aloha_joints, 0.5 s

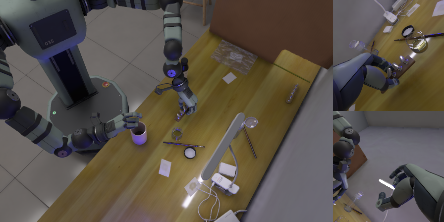R joints 97 11 25 71 -73 10 -62, 587 68 194, 32 87 -37, 23 31 92, 27, tips 13 11 91, 13 67 91, 5 36 62, -9 34 55. L joints 95 49 78 92 60 26 -35, 592 281 50, 0 -4 -100, -96 -27 1, 19, tips 12 -21 105, 19 -52 105, 5 -52 105, -8 -36 47. Torso joints 608. Camera 942 -115 985, -37 31 -88, 60 80 3
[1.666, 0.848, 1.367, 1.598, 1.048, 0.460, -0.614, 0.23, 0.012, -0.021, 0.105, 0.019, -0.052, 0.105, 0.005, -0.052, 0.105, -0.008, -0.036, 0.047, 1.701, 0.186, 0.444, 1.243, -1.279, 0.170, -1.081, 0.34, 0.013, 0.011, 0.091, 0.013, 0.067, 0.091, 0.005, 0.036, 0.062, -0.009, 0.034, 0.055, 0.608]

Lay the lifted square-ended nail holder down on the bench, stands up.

[1.565, 0.832, 1.367, 1.570, 0.972, 0.558, -0.641, 0.05, 0.014, -0.034, 0.102, 0.019, -0.048, 0.104, 0.005, -0.047, 0.103, -0.008, -0.036, 0.047, 1.692, 0.184, 0.444, 1.236, -1.282, 0.169, -1.084, 0.34, 0.013, 0.011, 0.091, 0.013, 0.067, 0.092, 0.005, 0.036, 0.062, -0.009, 0.034, 0.055, 0.611]
